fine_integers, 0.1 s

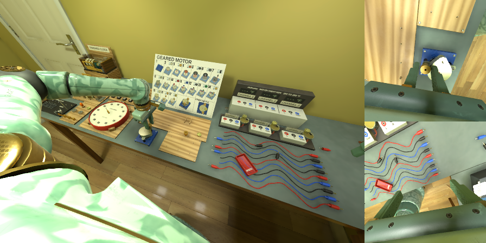R 519 -355 232, 0 0 -100, 0 -100 0, 110. L 414 383 60, 0 0 -100, -100 -10 0, 29. Base. Camera 148 39 530, 58 33 -74, 49 -87 0
51873,-35531,23235,-31414,3,6,11000,41404,38255,6002,-23258,21080,-52,2858,0,0,0

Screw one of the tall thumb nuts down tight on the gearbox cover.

51872,-35545,23224,-31413,6,0,11000,41362,38204,6055,-27727,14704,-33,2858,9,0,1
